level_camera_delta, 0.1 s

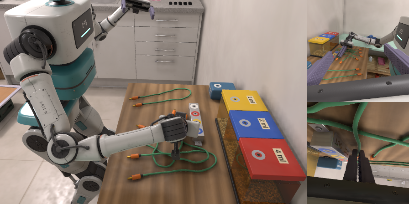R 121 579 681, 24 57 78, -96 0 29, 5. L -67 297 1147, 10 7 -99, -96 -24 -12, 128. Base. Camera 603, 1 58 82, 100 -1 0

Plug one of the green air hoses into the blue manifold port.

R485498481500499500495 L500500500 B500500500
